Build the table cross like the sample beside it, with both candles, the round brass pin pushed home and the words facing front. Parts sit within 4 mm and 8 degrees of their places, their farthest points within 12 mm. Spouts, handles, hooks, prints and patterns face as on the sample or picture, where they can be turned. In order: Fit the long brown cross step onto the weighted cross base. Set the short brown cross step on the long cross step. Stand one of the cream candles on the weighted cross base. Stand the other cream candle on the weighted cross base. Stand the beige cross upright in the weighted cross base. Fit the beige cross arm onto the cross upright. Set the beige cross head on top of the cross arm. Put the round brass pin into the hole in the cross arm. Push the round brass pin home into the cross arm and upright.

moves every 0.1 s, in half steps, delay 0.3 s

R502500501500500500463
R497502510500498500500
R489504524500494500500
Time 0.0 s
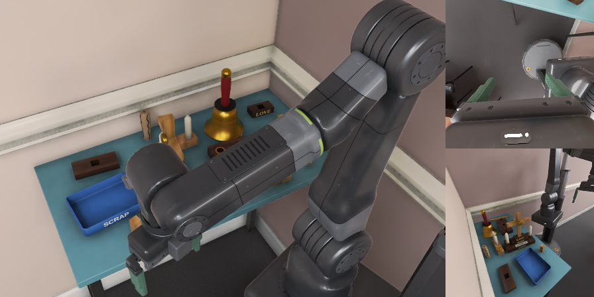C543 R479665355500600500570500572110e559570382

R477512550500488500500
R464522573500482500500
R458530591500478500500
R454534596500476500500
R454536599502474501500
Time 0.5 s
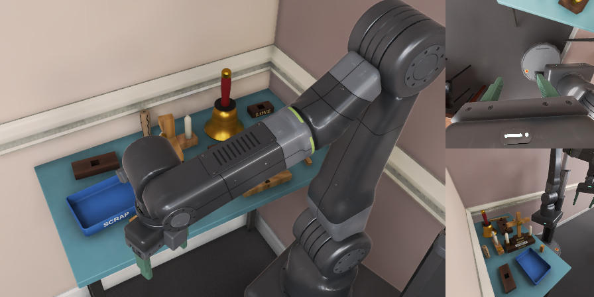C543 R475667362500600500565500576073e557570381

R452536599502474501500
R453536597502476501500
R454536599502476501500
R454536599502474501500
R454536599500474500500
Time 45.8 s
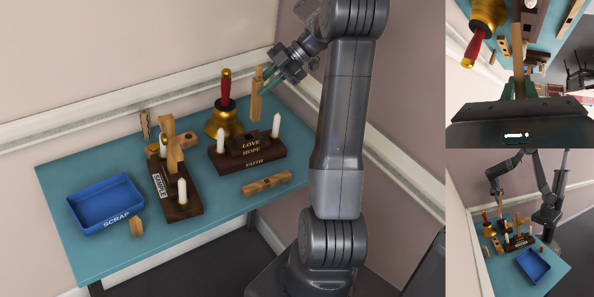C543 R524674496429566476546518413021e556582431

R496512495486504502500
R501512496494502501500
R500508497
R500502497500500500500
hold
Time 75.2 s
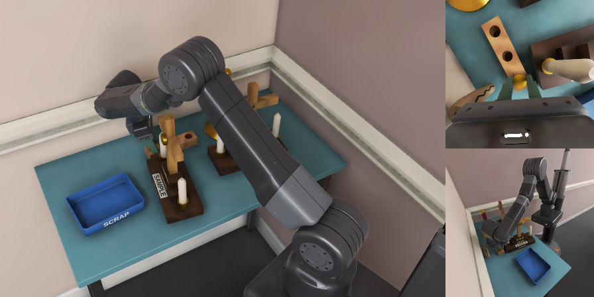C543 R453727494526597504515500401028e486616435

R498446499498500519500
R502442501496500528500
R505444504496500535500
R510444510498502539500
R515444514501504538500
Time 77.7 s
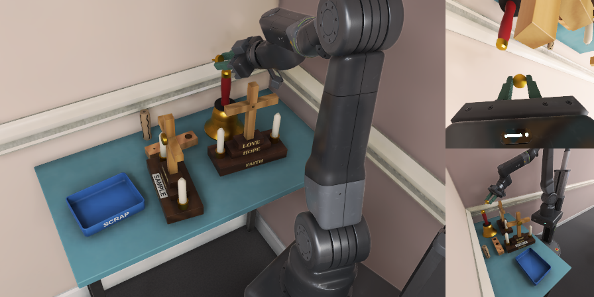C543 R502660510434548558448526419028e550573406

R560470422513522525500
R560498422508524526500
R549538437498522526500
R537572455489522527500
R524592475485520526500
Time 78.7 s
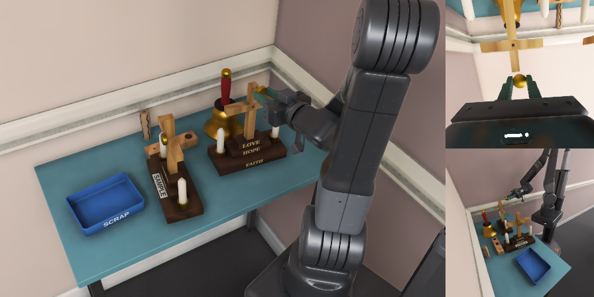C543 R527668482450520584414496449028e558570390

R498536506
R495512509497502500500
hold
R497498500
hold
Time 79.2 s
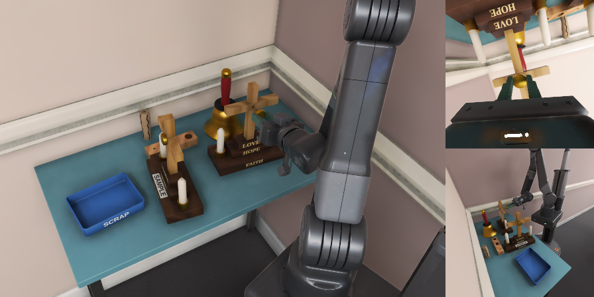C543 R527686484458525587409483461028e563578422

hold
R498498499
hold
R497498498
hold
R498500499
R498500499
hold
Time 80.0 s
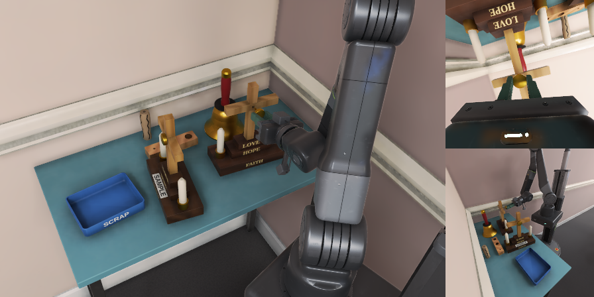C543 R527686485458526587409483461028e562578422

R498500499
R496500505502500501500
R494500508
R493500512498500499500
R493498512497500498500
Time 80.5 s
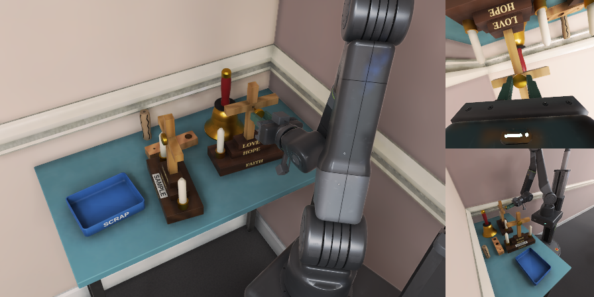C543 R526686485458526587409483461028e562578422

R492496514494500498500
R491496518492500497500
R491498518494500498500
R493500515
R494500511498500499500
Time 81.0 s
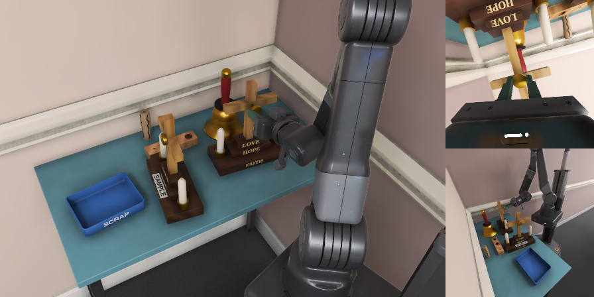C543 R525686489458529586409483462028e560578421

hold
hold
R498502503
R499502502
R502502494503500502500
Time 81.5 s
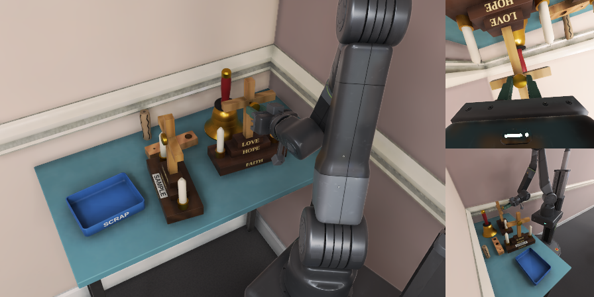C543 R524685491459531586409483462028e559577418

R505504486506500502500
R508502483508500503500
R507502480506500502500
R505502486504500501500
hold
hold
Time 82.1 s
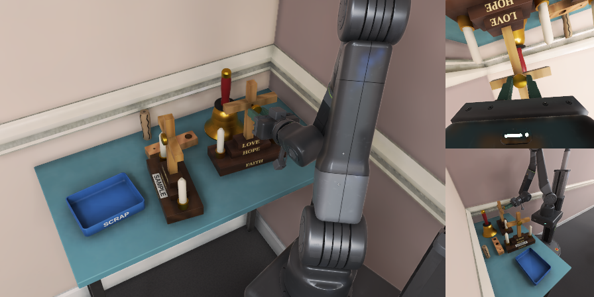C543 R525686488458526587409482462028e561578422

R500500497498500499516
hold
hold
hold
R500498497
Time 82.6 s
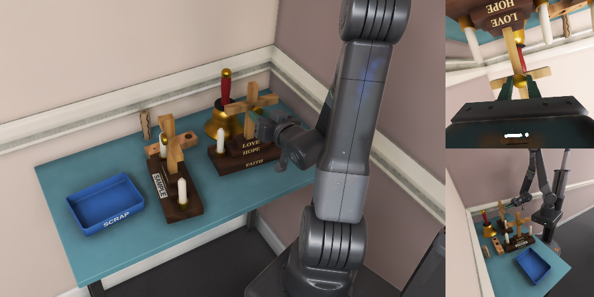C543 R526686487458525587409483461028e562579424

R505496486
R509490475501498498531
R508480476501490488500
R504474485504480478500
R502472491505476471500
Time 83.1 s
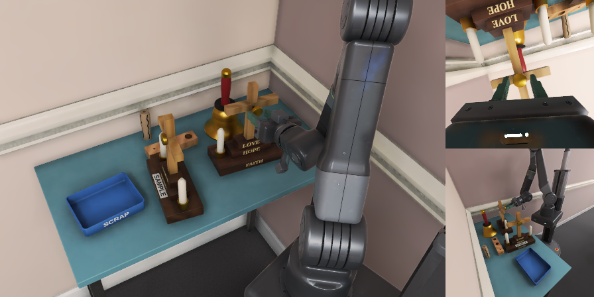C543 R526686485458526587409483461055e562578422

R502474494504478468500
R502472497506480466500
R504474501507482468500
R505476506507482468500
R505478509508480466500
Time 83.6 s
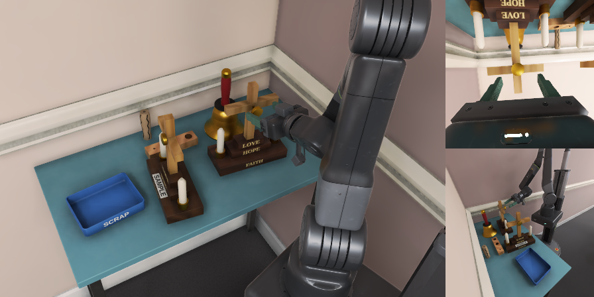C543 R528679482450533580416505445075e560572403

R506480515509478469500
R508482519508476470500
R507488523504474472500
R505492524501470476500
R502498524497468480500
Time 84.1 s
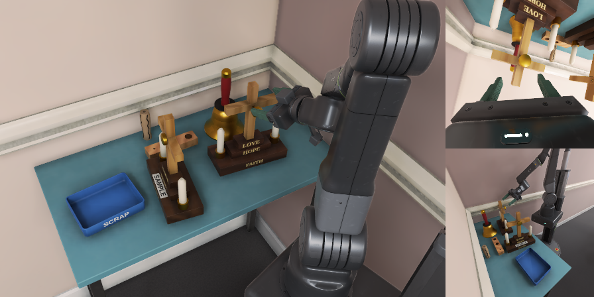C543 R529673484446542573433532432075e557570389

R503500522495466484500
R503504520493464487500
R502504514490464490500
R500504513486466492500
R500504510485466491500
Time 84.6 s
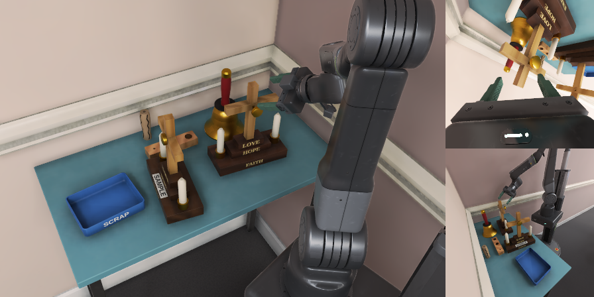C543 R531672491437554555463541417075e557571393

R498504509483466492500
R500504507483466492500
R501506506482466491500
R500506503482468491500
R497508500479468491500
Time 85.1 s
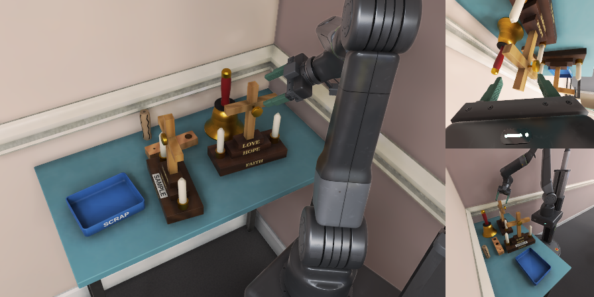C543 R531673494428565525495531405075e558573408

R495508496479468491500
R496508495479470489500
R495510494480472490500
R489516491483478492500
R481524488489486494500
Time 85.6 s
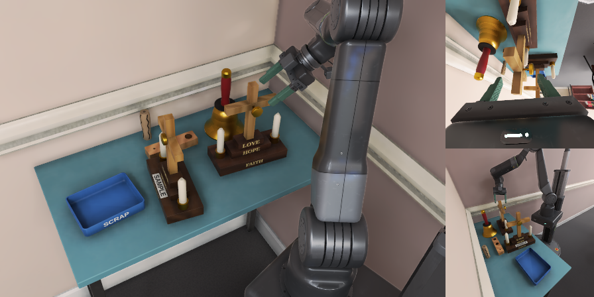C543 R531675495432572491526512404075e558578423

R472532484
R468538483
R469536484
R474528488
R486516492
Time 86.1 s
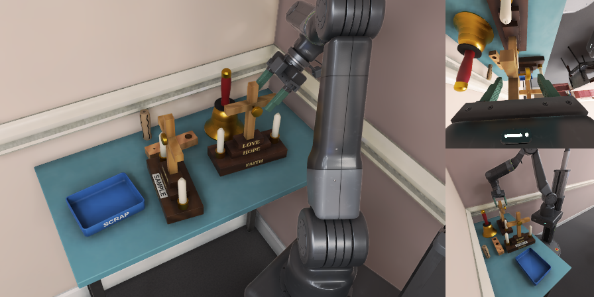C543 R527682492439574474539500408075e554583432

hold
hold
R500496497500500500478
hold
hold
hold
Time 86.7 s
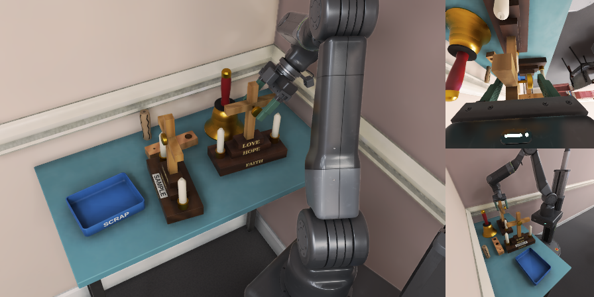C543 R522687491438574474539500408075e552584433

hold
hold
R500500497500500500484
R498500499
R497500500500500500484
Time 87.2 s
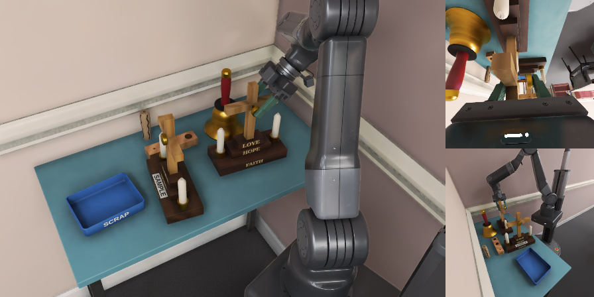C543 R522687491438574474539500408053e552584433

R496500505
R496500505
R495500506
R495500506
hold
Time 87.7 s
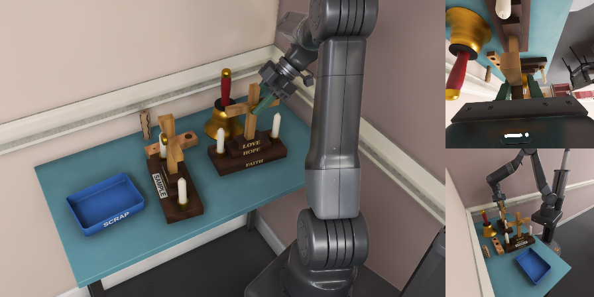C543 R522687491438574474539500408034e552584434

hold
hold
hold
hold
hold
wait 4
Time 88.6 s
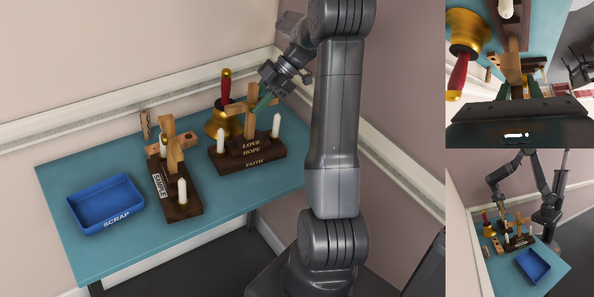C543 R522687492439574473539499408034e551585435

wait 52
R499500502
R498500503503500500524
hold
hold
hold
hold
hold
R501496498
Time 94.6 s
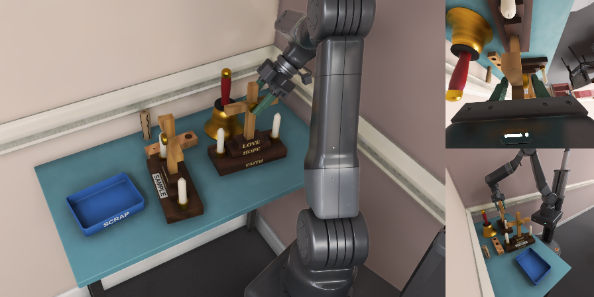C543 R521687493439574473539499408058e551585435

R509484502
R519468505501500498500
R528442509505500491500
R530416510509500482500
R528400509511500476500
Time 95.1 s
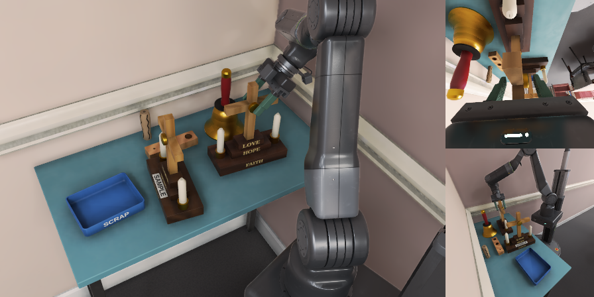C543 R522686493439575474539500408057e552584435

R527400508511500476500
R522422507507500480500
R515450504505500486500
R506476502
hold
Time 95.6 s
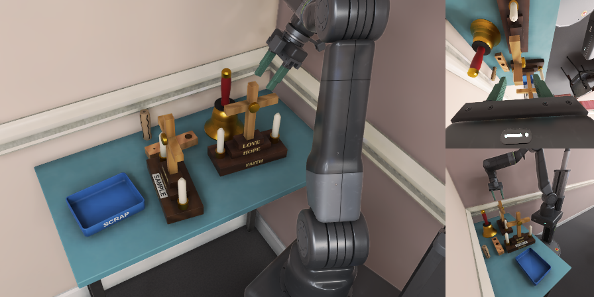C543 R530665497451585480539500408057e552578422

R498500499500500500500
hold
hold
hold
hold
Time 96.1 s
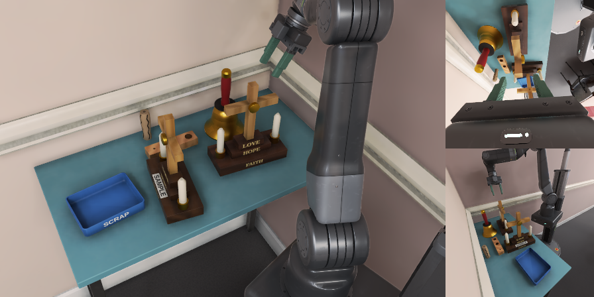C543 R532658498457588482539500408057e552577419

R501500496
hold
hold
hold
hold
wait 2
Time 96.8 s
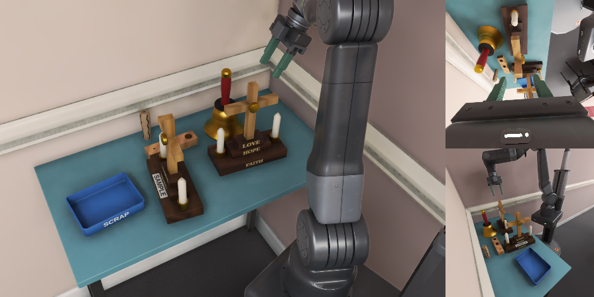C543 R532658497457588482539500408057e552577419

hold
hold
hold
hold
hold
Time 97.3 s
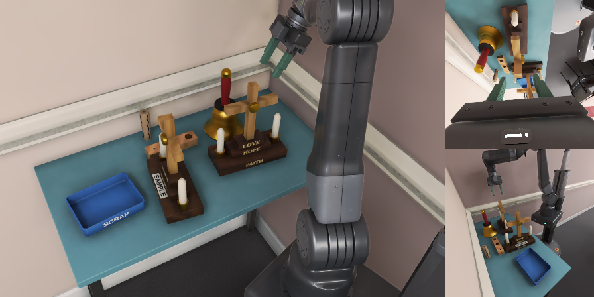C543 R532658497457588482539500408057e552577419

done
